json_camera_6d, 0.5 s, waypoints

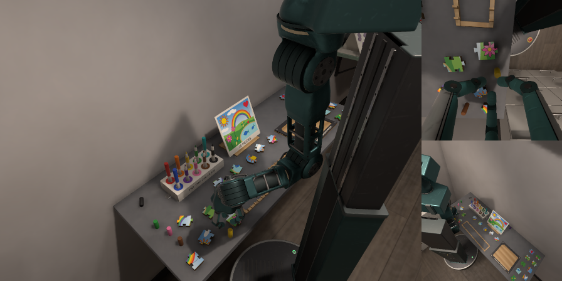R 54 269 900, 5 76 65, 27 61 -74, 25, tips 0 -20 152, 18 10 152, -18 10 152. Base. Camera 873, -7 -77 -64
{"arm": {"position": [0.054, 0.269, 0.900], "rotation": [0.961, -0.213, 0.177, 0.273, 0.614, -0.741], "gripper": 0.025, "thumb": [0.000, -0.020, 0.152], "index": [0.018, 0.010, 0.152], "middle": [-0.018, 0.010, 0.152]}, "base": [0.000, 0.000, 0.000]}

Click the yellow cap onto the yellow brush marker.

{"arm": {"position": [0.064, 0.295, 0.910], "rotation": [0.961, -0.219, 0.167, 0.268, 0.601, -0.753], "gripper": 0.024, "thumb": [0.000, -0.021, 0.152], "index": [0.018, 0.011, 0.152], "middle": [-0.018, 0.010, 0.152]}, "base": [0.000, 0.000, 0.000]}
